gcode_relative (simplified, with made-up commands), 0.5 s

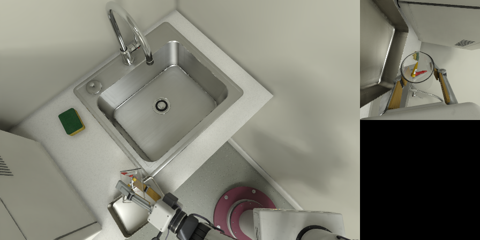R 219 665 114, 50 84 -22, -22 36 91, 66. Camera 218 506 834, 30 1 -95, 4 -100 1

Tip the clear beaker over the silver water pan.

G91 G1 X-11.3 Y1.5 Z-4.0 A-5.3 B-14.5 C6.7 S60.6
